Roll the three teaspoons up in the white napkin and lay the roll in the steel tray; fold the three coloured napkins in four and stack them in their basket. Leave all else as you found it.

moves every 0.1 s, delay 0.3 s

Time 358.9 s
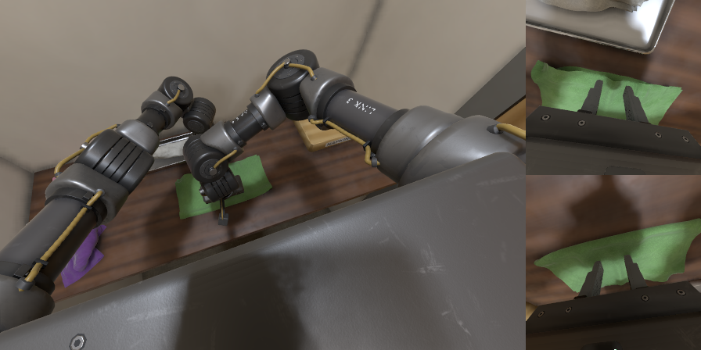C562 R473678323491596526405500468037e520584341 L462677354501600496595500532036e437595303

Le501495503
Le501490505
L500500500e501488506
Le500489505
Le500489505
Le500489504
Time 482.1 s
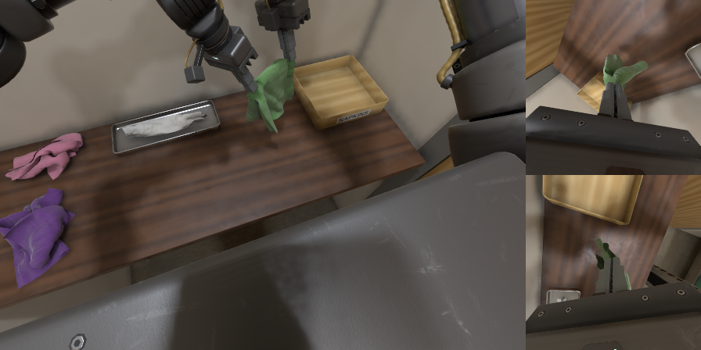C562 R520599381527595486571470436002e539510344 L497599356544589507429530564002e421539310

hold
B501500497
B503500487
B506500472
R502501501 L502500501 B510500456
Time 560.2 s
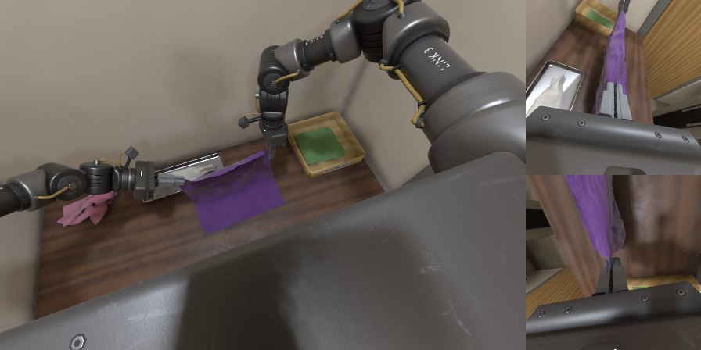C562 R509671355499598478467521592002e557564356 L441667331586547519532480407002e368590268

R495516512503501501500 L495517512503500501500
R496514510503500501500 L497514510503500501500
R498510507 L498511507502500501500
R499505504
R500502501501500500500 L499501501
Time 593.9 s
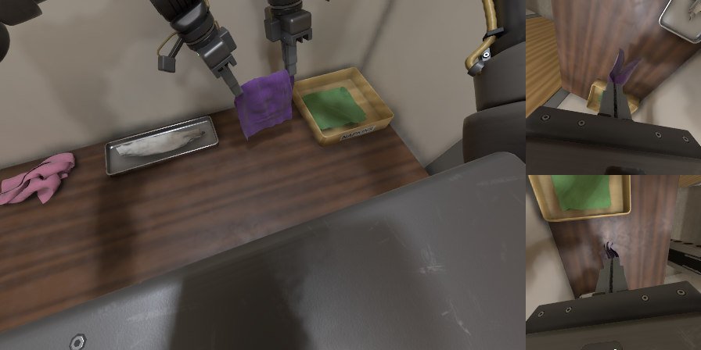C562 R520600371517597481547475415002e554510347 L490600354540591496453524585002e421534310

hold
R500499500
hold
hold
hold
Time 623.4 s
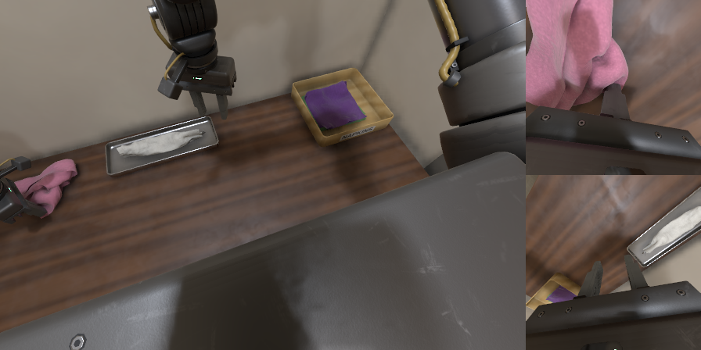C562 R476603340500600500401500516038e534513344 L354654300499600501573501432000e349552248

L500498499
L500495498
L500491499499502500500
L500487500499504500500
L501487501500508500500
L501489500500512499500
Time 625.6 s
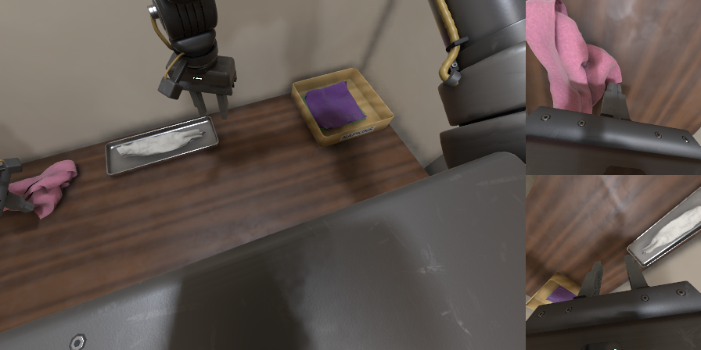C562 R476603340500600500401500516038e534513344 L354645301500600499530499405000e350546248

L502506498506509501500
L502507499506509501500
L502508500506509501500
L501508501505507501500
L501510502503504501500
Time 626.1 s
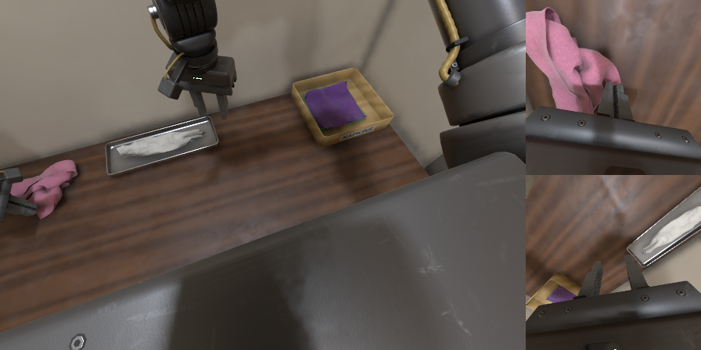C562 R476603340500600500401500516038e534513344 L355647300499600508517508402014e348548241

L501510503502502500500
L500509502
L500507502
hold
hold
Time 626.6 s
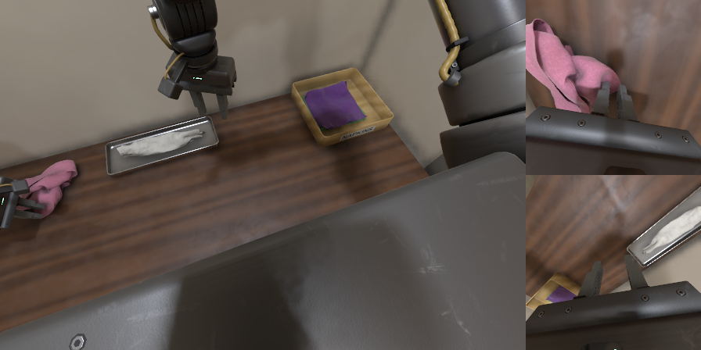C562 R476603340500600500401500516038e534513344 L355652301499599514508514401014e347551239

hold
L500500500
L500501500
L500502500
L500502500
hold
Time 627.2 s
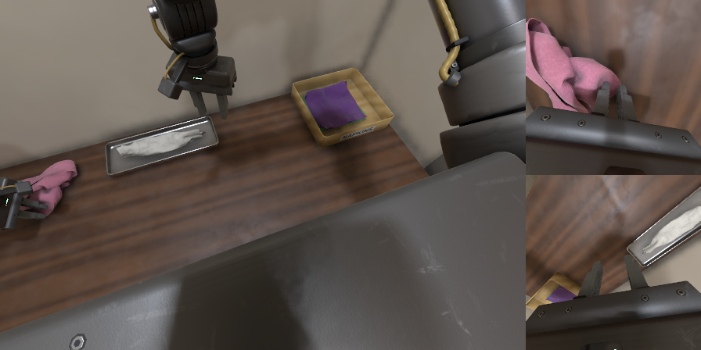C562 R476603340500600500401500516038e534513344 L355654301499599515508515401014e347551240

hold
L500501500500500500522
hold
L500502500
hold
L500503499
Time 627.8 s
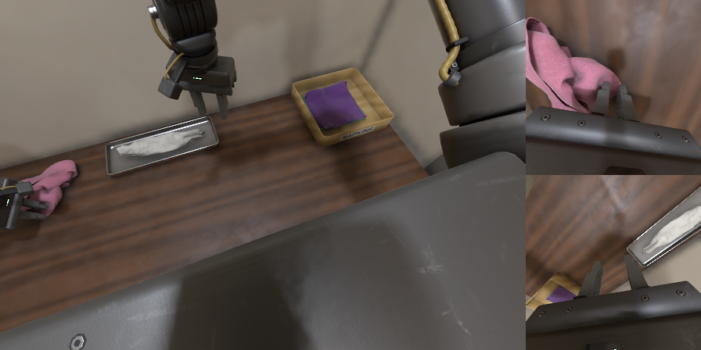C562 R476603340500600500401500516038e534513344 L355654301499599515508515401022e347551240

hold
hold
L500502499
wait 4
L500503498497500500500
L500503498494500500500
L500503499493499500500
L500503500493499500500
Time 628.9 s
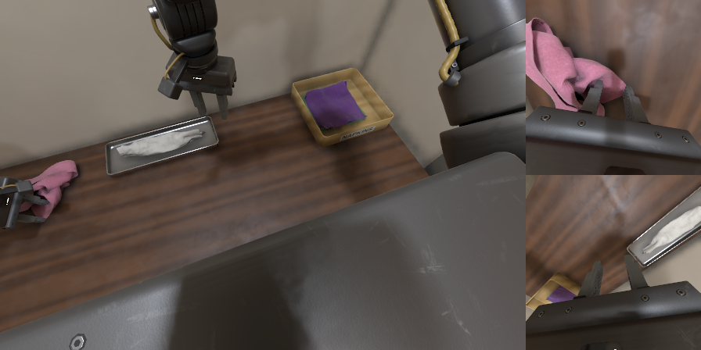C562 R476603340500600500401500516038e534513344 L355654301499599513508513401036e347551241

L500503499493500499500
L500503499494500499500
L500503499496500500500
hold
hold
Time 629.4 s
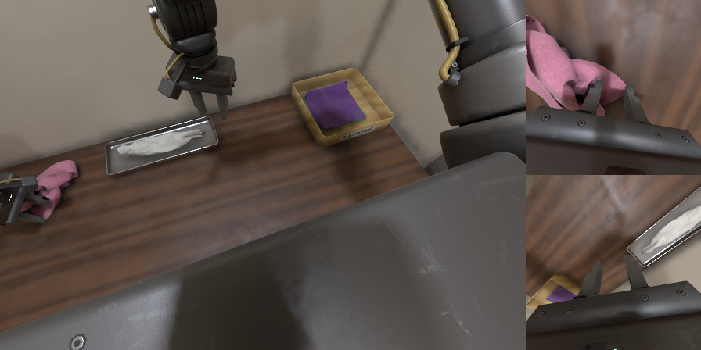C562 R476603340500600500401500516038e534513344 L355654301500600502509502400036e350551249

hold
hold
L500503499
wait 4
L500504499
hold
hold
hold
L500503499499500499497
hold
hold
L500504499500500500497
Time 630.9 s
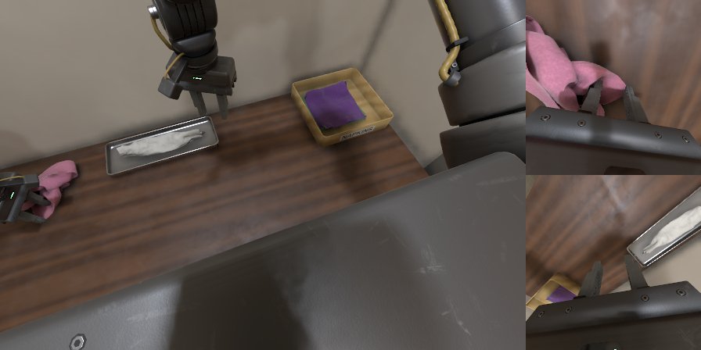C562 R476603340500600500401500516038e534513344 L355654301499600500509500400036e350551251

hold
L500503499499500500497
L500503499499500500500
L500504500500500500497
hold
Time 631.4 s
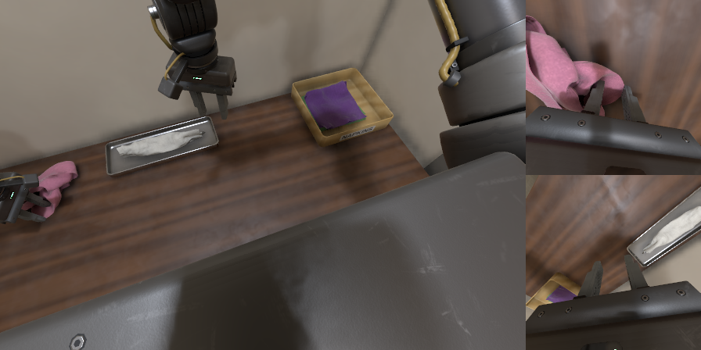C562 R476603340500600500401500516038e534513344 L355654301500600500509500400028e350551251

L500503499500500500497
hold
L499503500499500499497
hold
L500504500500500500497
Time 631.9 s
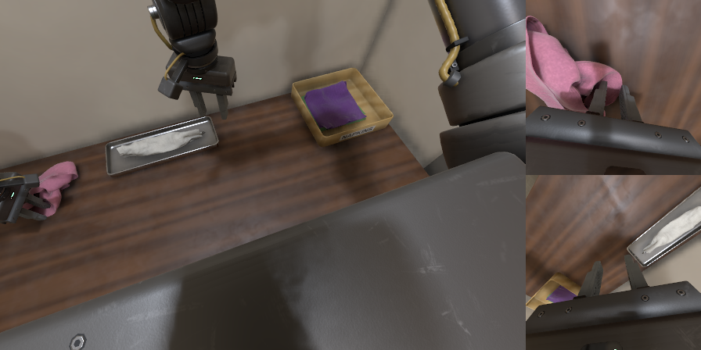C562 R476602340500600500401500516038e534513344 L355654301499600500509501400022e350551250

hold
L500503499500500500497
hold
L499503500500500500497
hold
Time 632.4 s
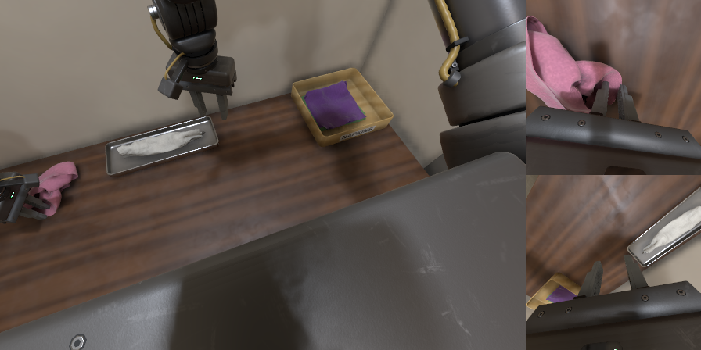C562 R476602340500600500401500516038e534513344 L355655301500600500509500400014e350551251

L499504500500500500497
hold
L500503500500500500497
hold
hold
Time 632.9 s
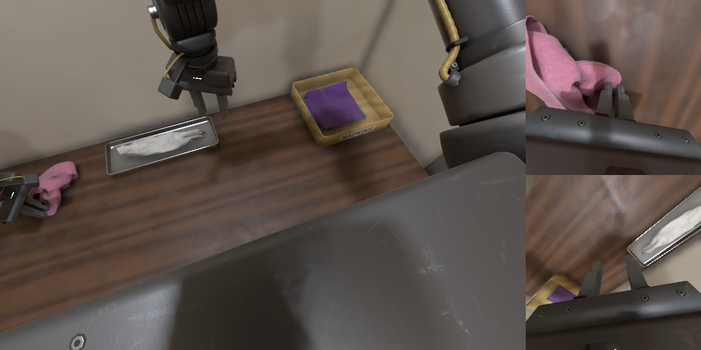C562 R476602340500600500401500516038e534513344 L355655301500600500509500400007e350551251

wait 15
L499504500
hold
hold
L500503500
hold
hold
hold
hold
hold
hold
L499504500
hold
L500503500
hold
hold
hold
hold
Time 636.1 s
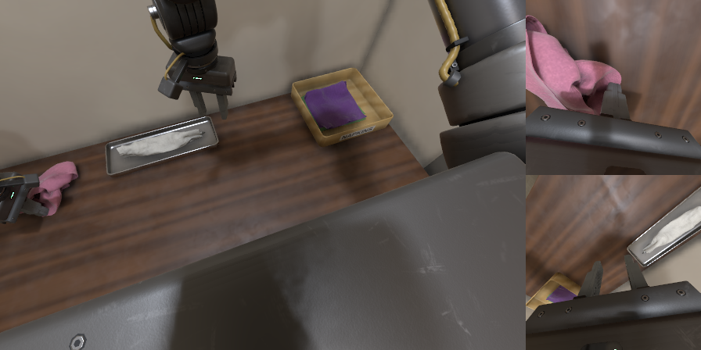C562 R476603340500600500401500516038e534513344 L355654301499600500509500400000e350551251

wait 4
L499498500
L499495500
L499490501
L500485501
L500481502
L500481502
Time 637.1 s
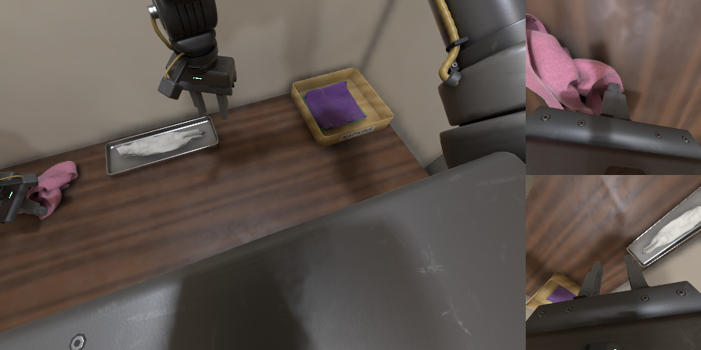C562 R476603340500600500401500516038e534513344 L355653301500600500509500400000e350550250

L500485501
L500490501
L500495500
hold
hold
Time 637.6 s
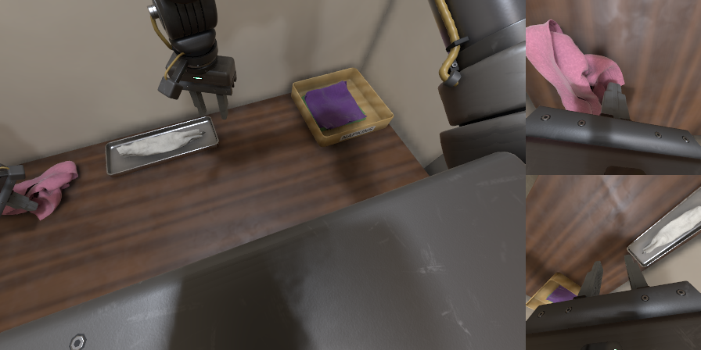C562 R476603340500600500401500516038e534513344 L355645302500600500509500400000e350546248

hold
L500500501
L501500502 B500500502
R499500499 L502500503 B500500504
R497500499500499500500 L502500503500501500500 B500500507
R495500499 L502500504 B500500509
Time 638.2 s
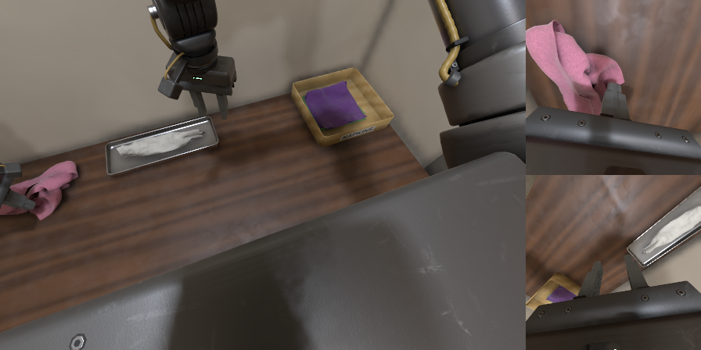C562 R476603340500600500401500516038e534513344 L355644302500600500509500400000e350545249

R495500499500499500500 L502500505500501500500 B500500511
R496500498500499500500 L504500508500501500500 B500500513
R496500498 L506500511500502500500 B500500515
R496500499500499500500 L507499513500503500500 B500500517
R497500499 L508499514500503500500 B500500519
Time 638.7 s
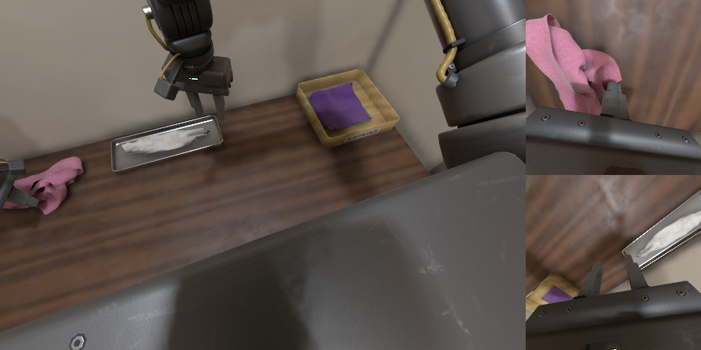C562 R474603339500600500401500515038e532513343 L356644305500600500507500400000e351546252

R497500499500499500500 L510500516500503500500 B500500520
R497500499 L511501518500503500500 B500500521
R498500499500499500500 L513500520500504500500 B500500522
R498500499 L513499521500505500500 B500500524
L514499521500505500500 B500500524
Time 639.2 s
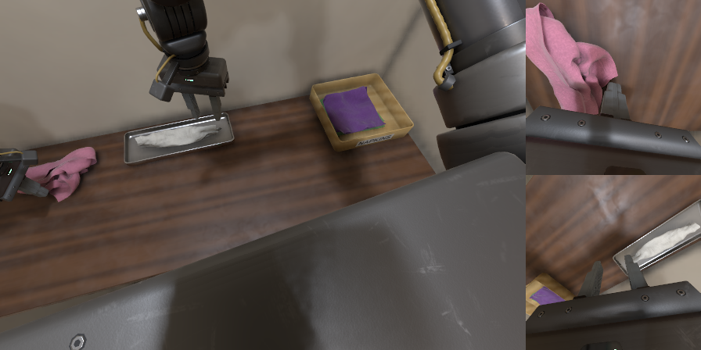C562 R472603339500600500401500513038e532513342 L362644314500600500502500400000e355546261

R498499499 L515500522500504500500 B500500525
L516500523500504500500 B500500524
R499500500 L517500524500505500500 B500500525
L518500524500505500500 B500500525
R500500500500499500500 L519500523500505500500 B500500525
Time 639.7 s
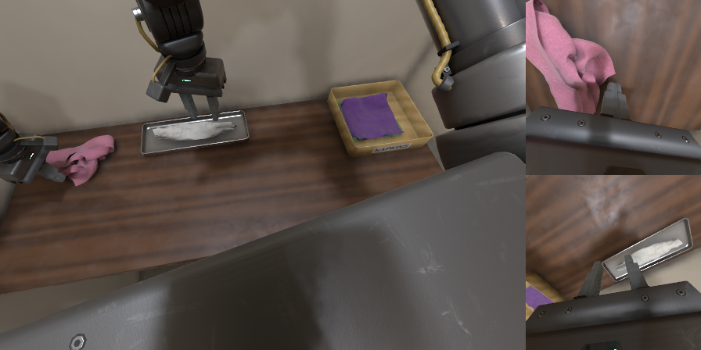C562 R471602339500600500401500513038e530513342 L368644324500600499494499400000e361546271

L519500523501505500500 B500500524
L519499522501505500500 B500500524
R501500500 L519499521500505500500 B500500523
R502500500 L519500520500505500500 B500500522
R503500500500501500500 L518500520500505500500 B500500521
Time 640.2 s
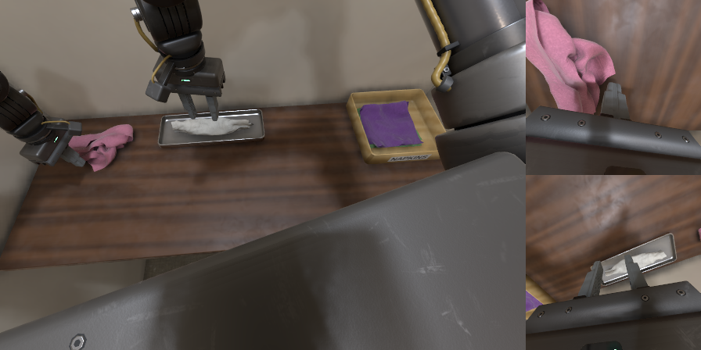C562 R471602339500600500401500512038e529513342 L378644336500600500485500401000e369547282

R503500501 L518500519500504500500 B500500519
R502500501 L518500518500504500500 B500500518
R503500501500501500500 L517500516500504500500 B500500516
R504500501 L516500515500504500500 B500500514
R504500501 L514500513500503500500 B500500512
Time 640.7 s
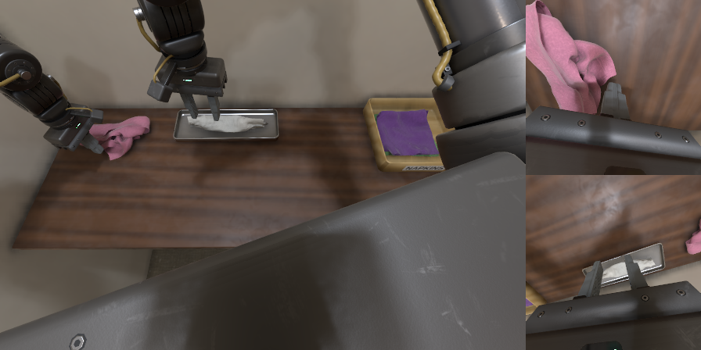C562 R472603339500600500401500513038e530513342 L387644345500600500477500403000e379548291

R504500501500501500500 L513499512501503500500 B500500510
R504500501 L511499510 B500500508
R504500501500501500500 L510499508500502500500 B500500505
R504500501 L508500506 B500500503
R505500501500501500500 L506500506500502500500
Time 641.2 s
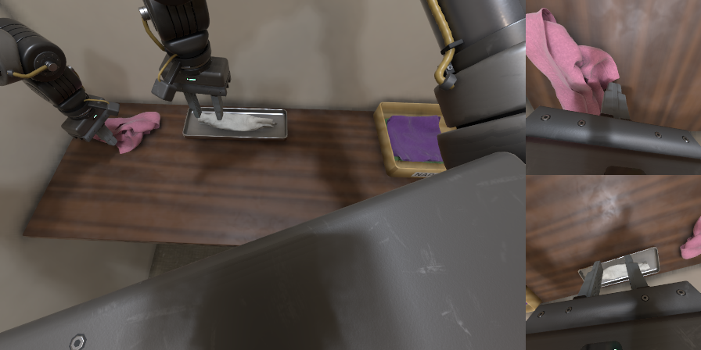C562 R474603339500600500401500514038e532513343 L394644352500600500472500404000e386548297

R505499501 L504500504
R503499501500501500500 L503500503
L503500502
R501500500
hold
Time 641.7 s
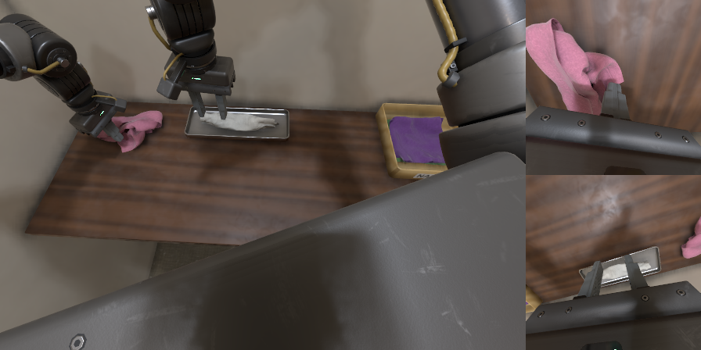C562 R476602340500600500401500516038e534513344 L397644355500600500470500405000e389549299

hold
hold
L499495500502499500534
L498490499503497501500
L496484499506495502500
L494482499507494502500
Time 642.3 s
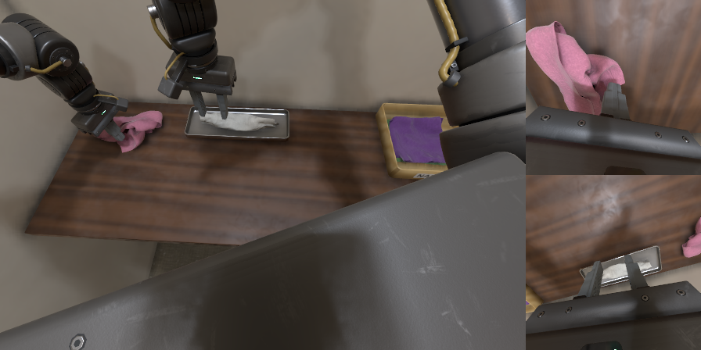C562 R476602340500600500401500516038e534513344 L397644355500600500470500405000e389549299

L493484501509493502500
L492488502509492503500
L491492503509492503500
L490493504509492503500
L489495505510493503500
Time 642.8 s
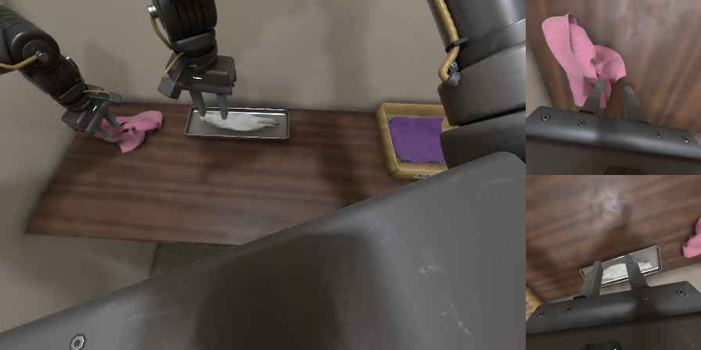C562 R476602340500600500401500516038e534513344 L395637355496599512479511403034e380543292

L489496506510493502500
L491498505508494502500
L493499504505495502500
L496499503503497501500
hold
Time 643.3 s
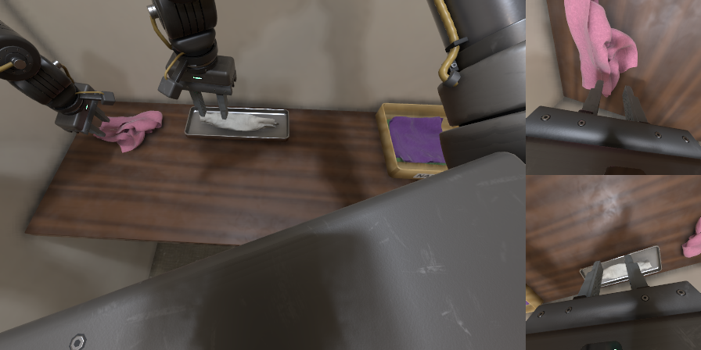C562 R476602340500600500401500516038e534513344 L389634358489596527492526404034e375543287

hold
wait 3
R500499500 L500501500
R500497500e500497500 Le500499501
R500494500e500494500 Le501498501
R500491500e500491500 Le501497501
